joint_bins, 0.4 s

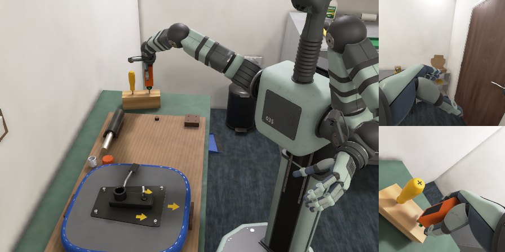R joints 131 49 -69 71 -4 -25 55, 156 -802 174, 0 1 -100, -49 -87 -1, 60, tips 13 0 105, 18 73 105, 4 72 105, -10 74 102. L joints 170 -18 -66 144 -69 18 31, 434 309 469, 75 -47 -47, -61 -76 -23, 81, tips 13 10 103, 18 -89 104, 3 -89 105, -11 -90 102. Torso joints 761. Base. Camera 944 594 992, -49 -65 -58, -81 59 2

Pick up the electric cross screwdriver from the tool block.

128 128 128 128 128 128 128 171 128 127 128 128 123 128 128 123 128 128 123 128 128 128 128 128 128 128 128 255 128 128 128 128 128 128 128 128 128 128 128 128 128 128 128 128
